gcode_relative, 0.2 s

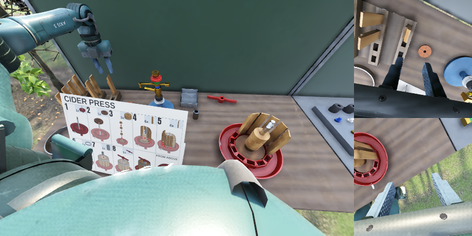R 338 -392 311, 27 0 -96, 0 -100 0, 66. L 498 549 210, 0 1 -100, 47 -88 -1, 36. Base. Head 22 50. Camera 100 28 535, 59 24 -77, 37 -93 0

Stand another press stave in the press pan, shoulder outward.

M100 (base) -14.4 32.5 -1.1
